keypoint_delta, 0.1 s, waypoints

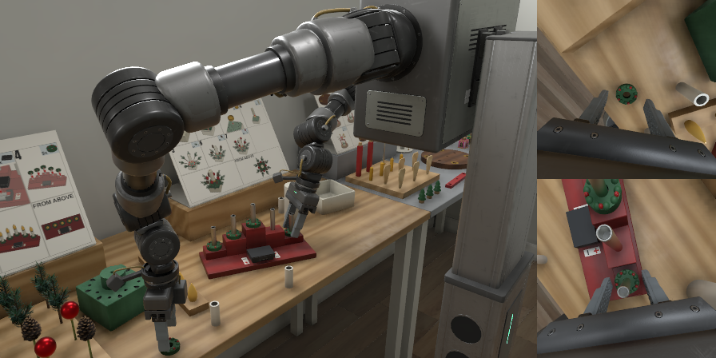R 54 597 1162, -32 94 -12, -33 1 94, 52. L -212 611 746, 0 100 0, -2 0 100, 62. Base. Camera 1432, -1 36 93, 100 2 0

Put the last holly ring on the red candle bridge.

R500490500500500500500500500 L500510500500500500500500500
